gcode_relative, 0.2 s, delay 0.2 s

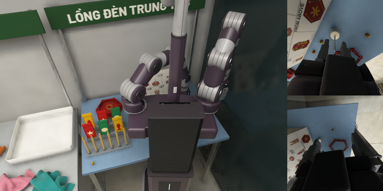R 260 -312 276, 0 0 -100, -93 -38 0, 94. L 364 -118 99, 0 0 -100, -76 -65 0, 36. Base. Camera -665 77 1140, 72 6 -69, 4 -100 -5

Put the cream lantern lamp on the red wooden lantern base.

T2 G91 G1 X0.0 Y0.0 Z0.0 A0.0 B0.0 C0.0 S0.4
